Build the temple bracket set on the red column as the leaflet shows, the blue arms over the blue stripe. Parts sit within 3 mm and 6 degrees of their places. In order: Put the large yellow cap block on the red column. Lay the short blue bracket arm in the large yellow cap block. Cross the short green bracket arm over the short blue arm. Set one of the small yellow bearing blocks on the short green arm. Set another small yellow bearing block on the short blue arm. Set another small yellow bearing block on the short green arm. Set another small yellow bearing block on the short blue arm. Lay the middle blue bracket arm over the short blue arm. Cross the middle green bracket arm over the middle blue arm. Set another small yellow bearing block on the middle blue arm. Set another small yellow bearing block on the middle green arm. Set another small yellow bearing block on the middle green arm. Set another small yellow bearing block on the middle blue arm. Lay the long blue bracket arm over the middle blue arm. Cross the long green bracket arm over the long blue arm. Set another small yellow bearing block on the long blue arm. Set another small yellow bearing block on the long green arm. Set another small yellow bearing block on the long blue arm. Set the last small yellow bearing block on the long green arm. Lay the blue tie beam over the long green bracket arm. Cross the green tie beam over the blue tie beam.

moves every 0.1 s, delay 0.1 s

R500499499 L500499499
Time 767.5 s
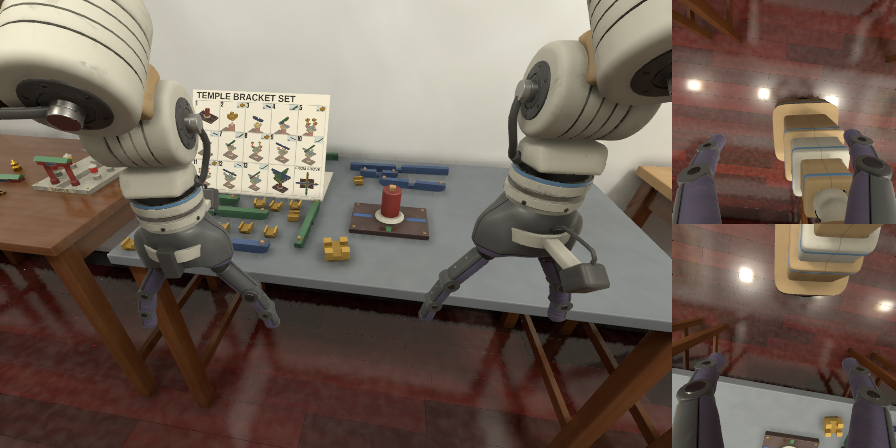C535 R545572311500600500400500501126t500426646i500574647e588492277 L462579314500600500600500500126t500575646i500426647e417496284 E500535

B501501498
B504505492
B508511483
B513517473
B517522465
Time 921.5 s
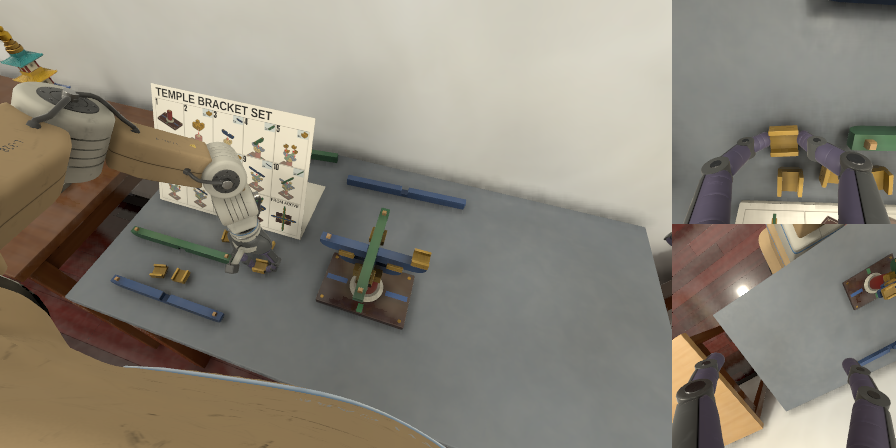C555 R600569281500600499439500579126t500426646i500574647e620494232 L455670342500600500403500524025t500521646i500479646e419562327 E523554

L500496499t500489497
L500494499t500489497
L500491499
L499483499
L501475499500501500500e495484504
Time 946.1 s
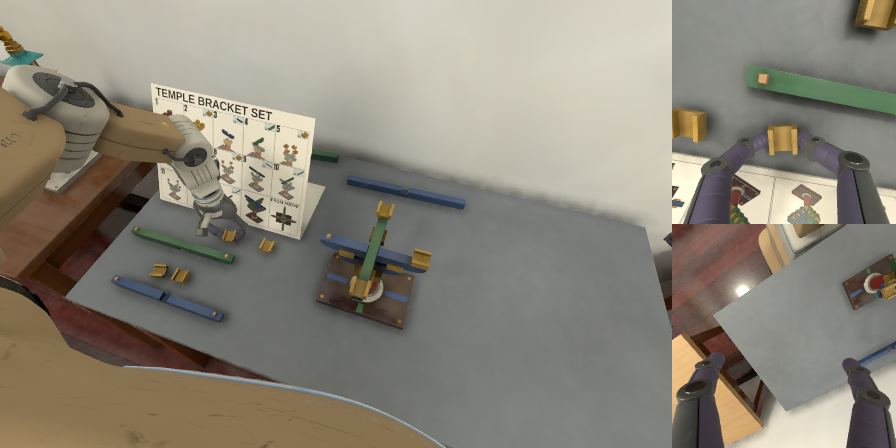C555 R600569281500600499439501579126t500426646i500574647e620494232 L433670363500600500400500509025t500520646i500479646e418558328 E523554

L500494499
L500491499
L500483499
L502475498500501500500
L508469497500505500500
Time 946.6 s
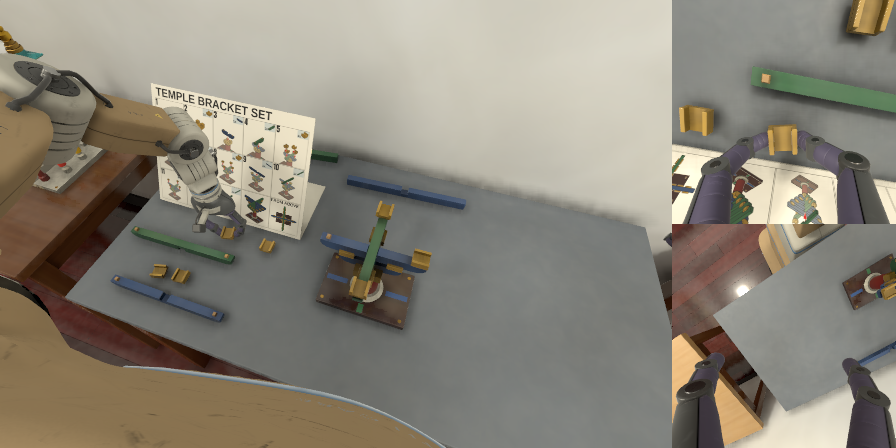C555 R600569281500600499439501579126t500426646i500574647e620494232 L433665363500600500400500509025t500520646i500479646e416555328 E523554

L517466496500511500500
L525464495500518500500
L530464494499523501500
L531463493499526501500
L530464492499527500500
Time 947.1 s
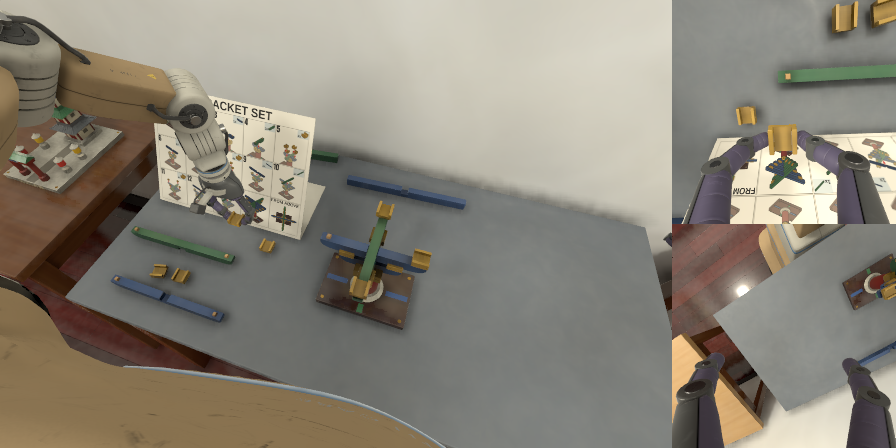C555 R600569281500600499439501579126t500426646i500574647e620494232 L446646361500600500409500541025t500520646i500479646e415541331 E523554

L529464490500528500500
L527466489500529500500
L527466488500530500500
L526468487499530500500
L527469485499530500500
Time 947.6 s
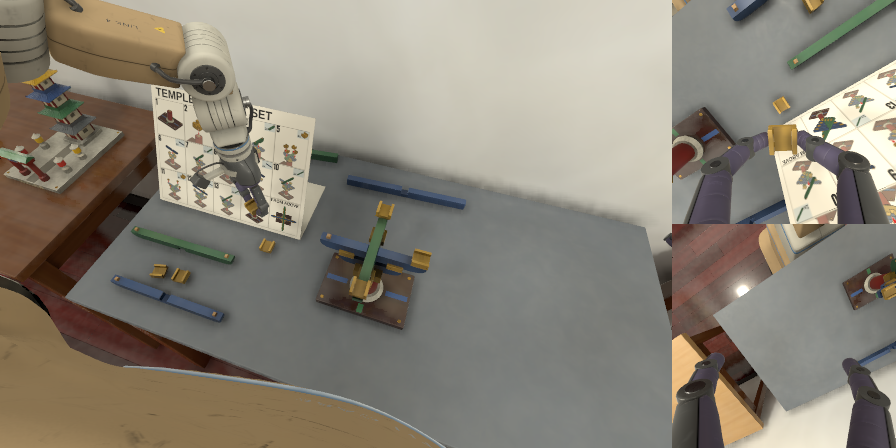C555 R600569281500600499439501579126t500426646i500574647e620494232 L459630356500600501438500578025t500520646i500479646e419531332 E523554

L528472483499529500500
L531476480500529500500
L533480477500529500500
L535486476499529500500
L538490476499528500500
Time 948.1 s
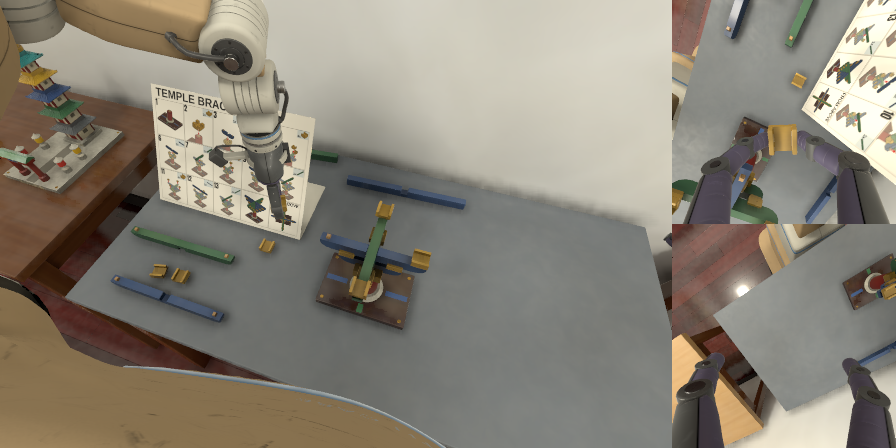C555 R600569281500600499439501579126t500426646i500574647e620494232 L474618347500600500486500599025t500520646i500479646e428522332 E523554

L540495476500526500500
L539499478500523500500
L534501482500518500500
L527503486500513500500
L516505492500508499500
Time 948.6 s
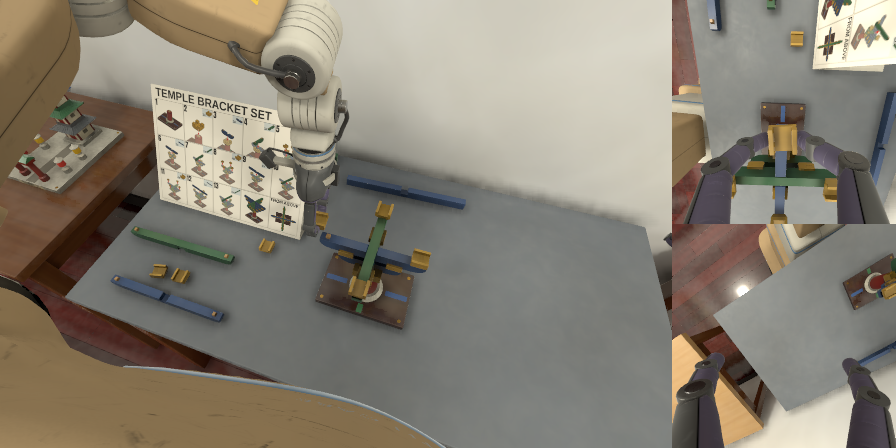C555 R600569281500600499439500579126t500426646i500574647e619494232 L494617336499600500527500596025t500520646i500479646e445520332 E523554

L507507496
L501506499
L499504499
L498501499500500500500
hold
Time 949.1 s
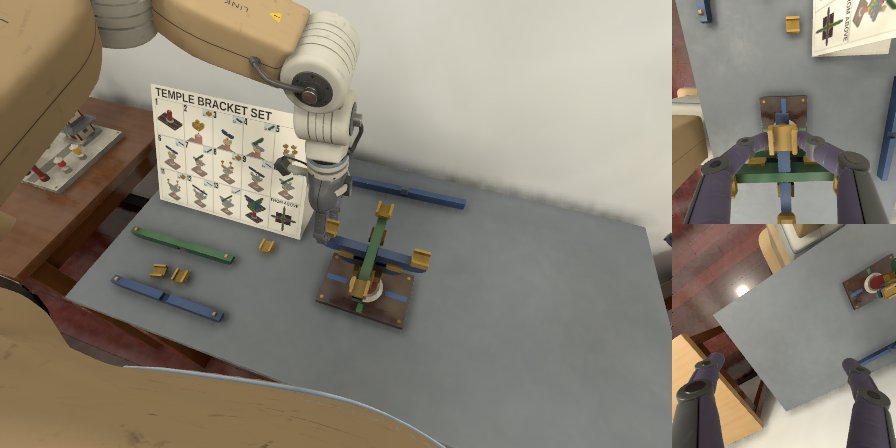C555 R600569281500600499439500579126t500426646i500574647e619494232 L497620335500600500532500595025t500520646i500479646e450523331 E523554

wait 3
L498499500
L497499500
hold
hold
L499499499
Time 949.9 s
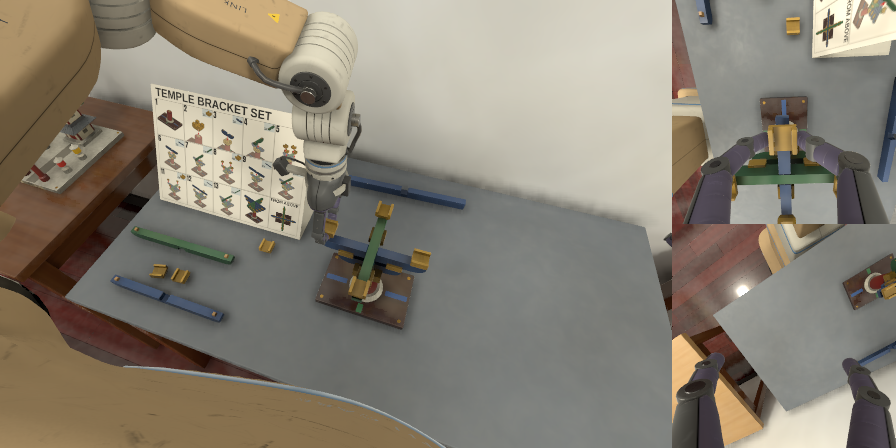C555 R600569281500600499439500579126t500426646i500574647e619494232 L496620335500600500532500595025t500520646i500479646e450523332 E523554

hold
L499500499
L499501499
L499503498
L499504498
L498505499
L499504500
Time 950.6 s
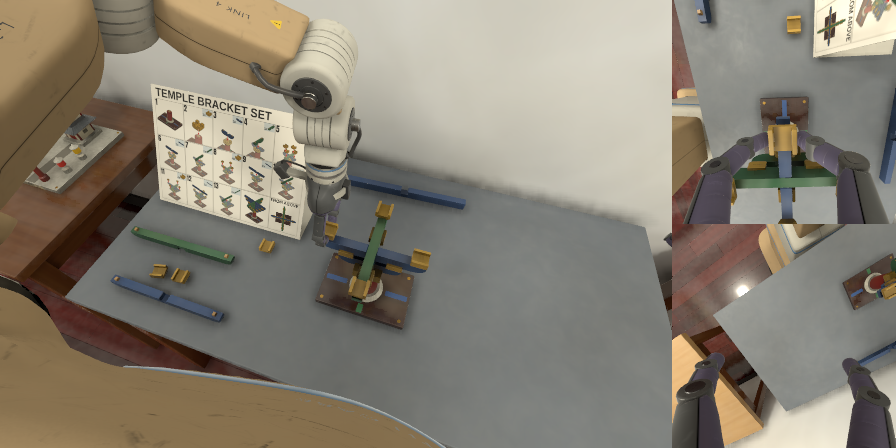C555 R600569281500600499439500579126t500426646i500574647e619494232 L496622335500600500532501595025t500520646i500479646e450524332 E523554

L499503500500500500500
L499502499
L499502499
Le504499499
hold
